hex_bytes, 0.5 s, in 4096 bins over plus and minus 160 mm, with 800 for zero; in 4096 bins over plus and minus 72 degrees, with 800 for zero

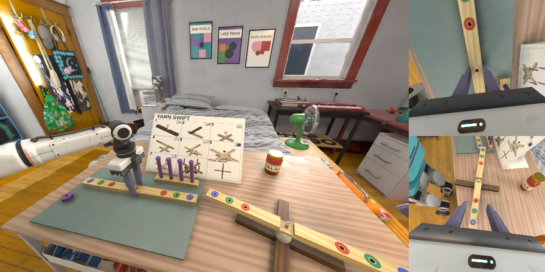R 408 262 156, -51 82 27, 47 0 89, 59. L -282 439 417, 0 100 -1, 19 1 98, 35. Base. Camera 476, 0 43 90, 100 0 0

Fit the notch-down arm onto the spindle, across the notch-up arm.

80080080080080080089A6E97C144E7FE8007ABD07800800800
